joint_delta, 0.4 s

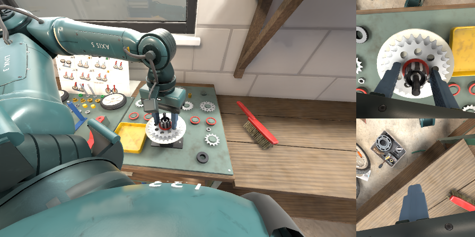R joints 134 62 -109 117 -63 100 -127, 361 -268 194, 0 0 -100, 0 100 0, 0. L joints 130 63 -112 137 -68 87 -98, 293 221 113, -1 0 -100, -20 98 1, 50. Torso joints 290. Base. Head 33 45. Camera 97 45 390, 59 39 -71, 55 -84 0

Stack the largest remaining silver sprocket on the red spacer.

R500500500501499499500500 L534494531475556538490545 B500500500 E499500
